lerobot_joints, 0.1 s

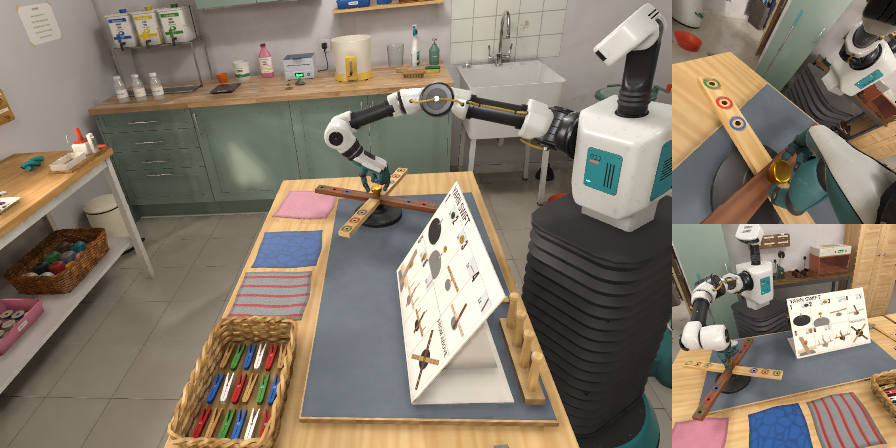R joints -56 132 39 -24 110 -2, 415 -523 118, -2 0 -100, -82 57 1, 23, tips 14 20 124, 15 74 125, 6 43 70, -10 40 61, -21 39 56. Torso joints 277. Base. Camera 1118 564 770, -38 -77 -51, -86 50 -10
{"j1.pos": -56.2, "j2.pos": 132.1, "j3.pos": 39.1, "j4.pos": -23.8, "j5.pos": 109.7, "j6.pos": -2.2, "grip.pos": 24, "thumb_x.pos": 13.9, "thumb_y.pos": 20.1, "thumb_z.pos": 124.0, "index_x.pos": 14.5, "index_y.pos": 74.1, "index_z.pos": 125.1, "middle_x.pos": 6.1, "middle_y.pos": 43.0, "middle_z.pos": 70.2, "ring_x.pos": -9.5, "ring_y.pos": 39.7, "ring_z.pos": 61.2, "little_x.pos": -21.2, "little_y.pos": 38.9, "little_z.pos": 55.7, "t1.pos": 276.5, "forward.pos": 0.0, "left.pos": 0.0, "turn_left.pos": 0.0}

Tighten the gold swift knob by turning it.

{"j1.pos": -50.3, "j2.pos": 135.9, "j3.pos": 49.0, "j4.pos": -40.6, "j5.pos": 103.8, "j6.pos": -24.1, "grip.pos": 24, "thumb_x.pos": 14.6, "thumb_y.pos": 19.9, "thumb_z.pos": 124.0, "index_x.pos": 14.5, "index_y.pos": 73.1, "index_z.pos": 125.5, "middle_x.pos": 6.1, "middle_y.pos": 43.0, "middle_z.pos": 73.1, "ring_x.pos": -9.6, "ring_y.pos": 39.1, "ring_z.pos": 62.9, "little_x.pos": -20.7, "little_y.pos": 38.4, "little_z.pos": 58.1, "t1.pos": 276.5, "forward.pos": 0.0, "left.pos": 0.1, "turn_left.pos": 0.0}
